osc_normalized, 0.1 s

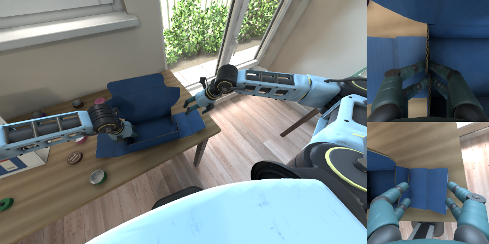R 454 -210 96, 34 26 -90, -1 -96 -29, 74, tips 19 -45 131, 19 45 131, -19 44 131, -19 -45 131. L 460 118 32, 27 -1 -96, -4 -100 0, 0, tips 19 4 131, 19 -9 125, -19 -3 124, -19 10 131. Base. Head -20 55. Camera 117 -27 536, 53 -20 -82, -35 -94 0

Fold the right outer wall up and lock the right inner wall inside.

[-0.008, -0.011, -0.096, 0.004, 0.038, 0.014, -0.33, 0.000, 0.000, 0.000, 0.000, 0.000, 0.000, 0.000, 0.000, 0.000, 0.000, 0.000, 0.000, 0.000, 0.000, 0.000, 0.000, 0.000, 0.000, 1.00, 0.000, 0.000, 0.000, 0.000, 0.000, 0.000, 0.000, 0.000, 0.000, 0.000, 0.000, 0.000, 0.000, 0.000, 0.000, 0.000, 0.000]
